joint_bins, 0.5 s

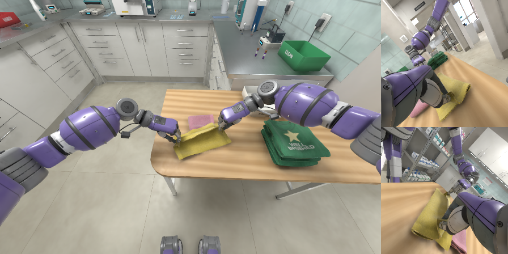R joints 92 46 -82 74 128 -66 -98, 508 -145 858, 7 24 -97, -30 93 21, 0, tips 16 42 123, 16 56 125, 7 45 63, -10 43 56. L joints 71 44 -61 92 109 -58 -70, 453 62 848, -2 -31 -95, 7 95 -31, 0, tips 17 -41 123, 16 -57 125, 6 -45 63, -11 -43 56. Torso joints 433. Base. Head 0 52. Camera 161 0 1309, 62 0 -78, 0 -100 0

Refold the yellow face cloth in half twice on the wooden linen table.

130 119 128 112 129 119 128 0 128 128 128 128 128 128 128 128 128 128 128 128 128 127 127 126 125 131 132 0 128 128 128 128 128 128 128 128 128 128 128 128 128 128 128 128 128 128
